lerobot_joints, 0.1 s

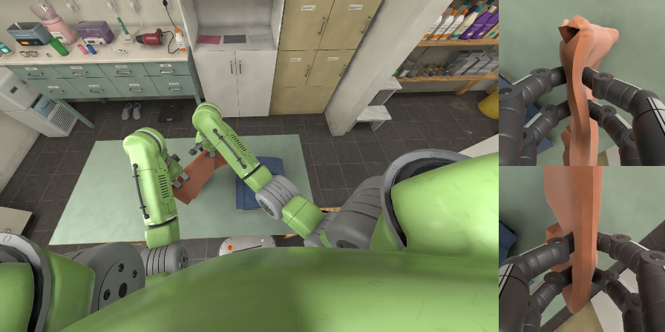R joints -32 -4 65 51 44 -120 31, 513 84 253, 20 18 -96, 72 65 27, 3, tips 19 -6 146, 18 13 145, -18 9 147, -18 -10 146. L joints 1 -40 78 80 109 158 -30, 400 213 255, 3 3 -100, 75 67 4, 3, tips 17 4 146, 18 -16 146, -18 -12 146, -18 7 146. Torso joints 845. Base. Head -12 63. Camera 95 -11 872, 44 -9 -89, -20 -98 0
{"right_j1.pos": -31.6, "right_j2.pos": -4.1, "right_j3.pos": 64.9, "right_j4.pos": 51.5, "right_j5.pos": 43.6, "right_j6.pos": -119.7, "right_j7.pos": 31.0, "right_grip.pos": 3, "right_thumb_x.pos": 19.3, "right_thumb_y.pos": -6.0, "right_thumb_z.pos": 146.0, "right_index_x.pos": 18.4, "right_index_y.pos": 13.4, "right_index_z.pos": 145.2, "right_middle_x.pos": -18.4, "right_middle_y.pos": 9.1, "right_middle_z.pos": 147.0, "right_ring_x.pos": -18.4, "right_ring_y.pos": -9.9, "right_ring_z.pos": 146.0, "left_j1.pos": 1.4, "left_j2.pos": -40.0, "left_j3.pos": 78.4, "left_j4.pos": 80.0, "left_j5.pos": 109.3, "left_j6.pos": 158.4, "left_j7.pos": -29.5, "left_grip.pos": 3, "left_thumb_x.pos": 17.3, "left_thumb_y.pos": 3.9, "left_thumb_z.pos": 145.9, "left_index_x.pos": 18.4, "left_index_y.pos": -15.6, "left_index_z.pos": 145.7, "left_middle_x.pos": -18.4, "left_middle_y.pos": -12.3, "left_middle_z.pos": 146.1, "left_ring_x.pos": -18.4, "left_ring_y.pos": 6.8, "left_ring_z.pos": 146.4, "t1.pos": 845.2, "forward.pos": 0.0, "left.pos": 0.0, "turn_left.pos": 0.0, "pan.pos": -11.6, "tilt.pos": 62.9}

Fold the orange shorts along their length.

{"right_j1.pos": -30.8, "right_j2.pos": -0.1, "right_j3.pos": 63.5, "right_j4.pos": 48.1, "right_j5.pos": 46.0, "right_j6.pos": -121.8, "right_j7.pos": 26.1, "right_grip.pos": 0, "right_thumb_x.pos": 18.4, "right_thumb_y.pos": 21.7, "right_thumb_z.pos": 128.3, "right_index_x.pos": 18.4, "right_index_y.pos": -22.6, "right_index_z.pos": 123.1, "right_middle_x.pos": -18.4, "right_middle_y.pos": -32.9, "right_middle_z.pos": 117.0, "right_ring_x.pos": -18.4, "right_ring_y.pos": 27.7, "right_ring_z.pos": 120.4, "left_j1.pos": 1.3, "left_j2.pos": -40.8, "left_j3.pos": 81.2, "left_j4.pos": 76.7, "left_j5.pos": 107.3, "left_j6.pos": 163.2, "left_j7.pos": -26.8, "left_grip.pos": 0, "left_thumb_x.pos": 18.1, "left_thumb_y.pos": -23.0, "left_thumb_z.pos": 128.3, "left_index_x.pos": 18.4, "left_index_y.pos": 23.5, "left_index_z.pos": 122.1, "left_middle_x.pos": -18.4, "left_middle_y.pos": 27.8, "left_middle_z.pos": 119.6, "left_ring_x.pos": -18.4, "left_ring_y.pos": -31.6, "left_ring_z.pos": 118.1, "t1.pos": 845.3, "forward.pos": 0.0, "left.pos": 0.1, "turn_left.pos": 0.0, "pan.pos": -11.6, "tilt.pos": 62.9}
